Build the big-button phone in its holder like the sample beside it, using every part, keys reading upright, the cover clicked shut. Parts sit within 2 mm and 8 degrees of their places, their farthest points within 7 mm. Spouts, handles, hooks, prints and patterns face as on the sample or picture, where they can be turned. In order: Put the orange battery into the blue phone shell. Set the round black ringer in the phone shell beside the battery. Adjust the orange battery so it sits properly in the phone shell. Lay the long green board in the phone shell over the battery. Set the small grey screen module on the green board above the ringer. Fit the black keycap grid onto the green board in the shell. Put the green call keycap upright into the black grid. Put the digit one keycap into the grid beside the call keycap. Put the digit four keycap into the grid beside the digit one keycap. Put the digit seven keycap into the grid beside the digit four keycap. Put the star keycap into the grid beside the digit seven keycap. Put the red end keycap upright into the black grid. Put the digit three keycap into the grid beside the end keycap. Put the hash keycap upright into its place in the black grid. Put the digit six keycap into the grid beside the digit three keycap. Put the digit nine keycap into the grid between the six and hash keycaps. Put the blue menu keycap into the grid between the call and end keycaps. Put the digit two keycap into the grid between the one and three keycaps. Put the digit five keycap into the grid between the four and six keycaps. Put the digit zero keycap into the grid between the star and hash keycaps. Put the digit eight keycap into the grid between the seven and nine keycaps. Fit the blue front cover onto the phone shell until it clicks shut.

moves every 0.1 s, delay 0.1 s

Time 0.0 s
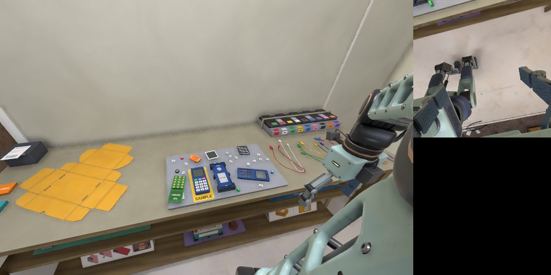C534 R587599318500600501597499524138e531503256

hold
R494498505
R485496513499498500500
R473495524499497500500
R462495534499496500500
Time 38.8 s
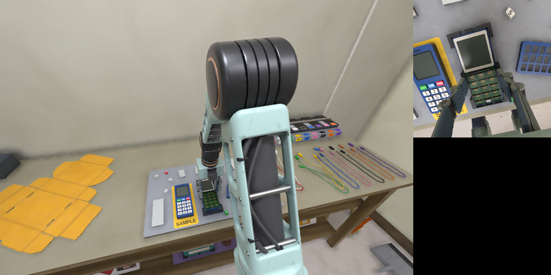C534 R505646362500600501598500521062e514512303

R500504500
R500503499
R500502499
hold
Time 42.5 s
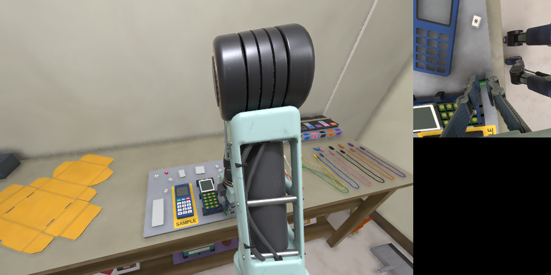C534 R525653345500600501534501406015e515510298

R499469502500498500500
R493467505500490500500
R487474510500480500500
R478482516499466500500
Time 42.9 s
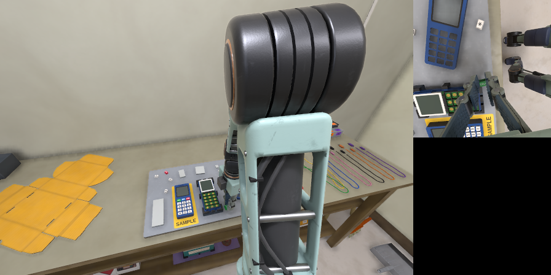C534 R524644346500600501537501407015e517506289

R471488522499454500500
R468496524500450500500
R468502524500449501500e486508519
R469510523500450501500
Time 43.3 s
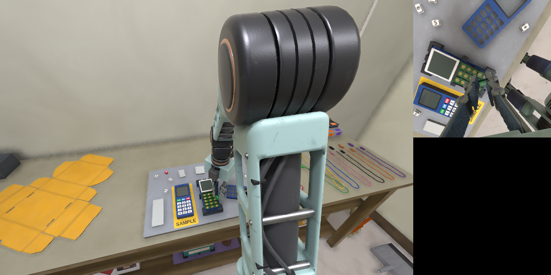C534 R513637355500600501586500449015e516507291

R471517521500453501500
R479519516501465501500
R488515509501479501500
R495508503501491501500
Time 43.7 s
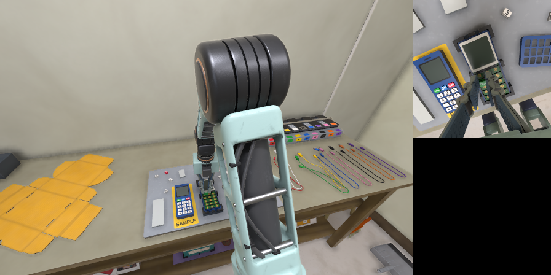C534 R501643364500600500599500513015e510512301

R498503501
R500500500500500500500
hold
R500500500
R500502500
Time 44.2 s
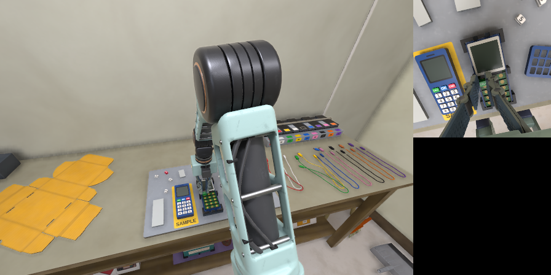C534 R499645365499600501598500521015e510513303

R500504501
R501504501
R500504500
hold
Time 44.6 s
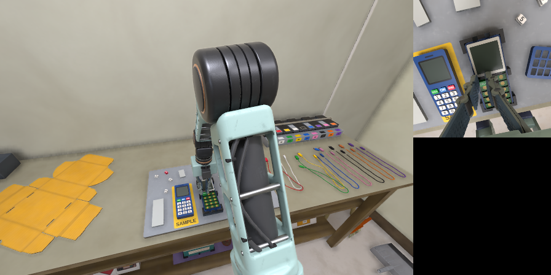C534 R500646365499600501598500521015e509514304

R500501500500500500510
R501500500500500500505
hold
hold
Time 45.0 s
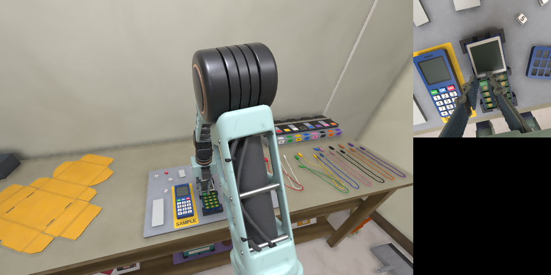C534 R500647365499600501598500521020e509514305

R500499500
R500493500
R501487501500499500500
R510487506500492500500
R522491512500485500504
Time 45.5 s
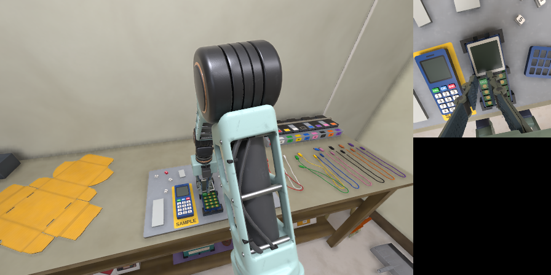C534 R500644365499600501598500522020e510513303

R537496519500475500500
R549499524500467500500
R554504528500464500500
R555508529500462500500
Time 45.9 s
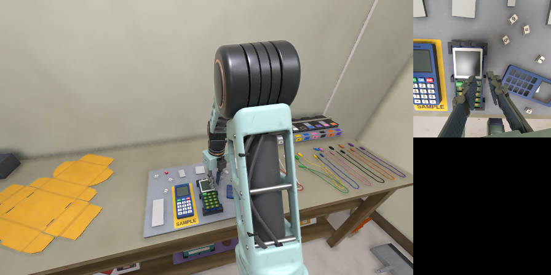C534 R515641373500600501584500554024e518514307

R553513527500463500500
R550515526501465500500
R537514519501474500500
R522510511501484499500
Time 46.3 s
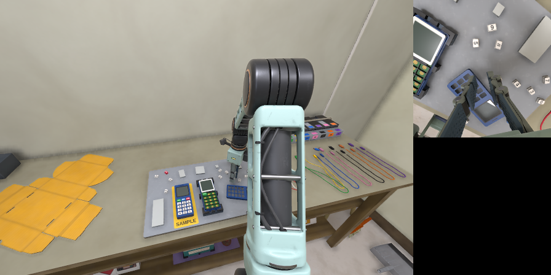C534 R536645383499600500549500587024e531520318

R509505505501493499500
hold
hold
hold
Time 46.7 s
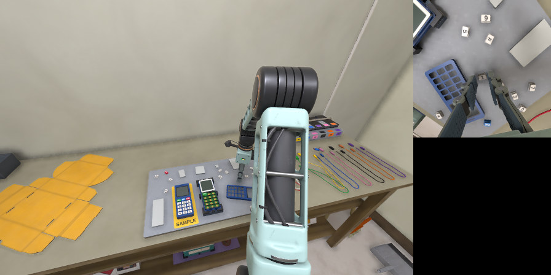C534 R545649387500600501530500595024e535523321

hold
R500504500
R501508500
R501509500
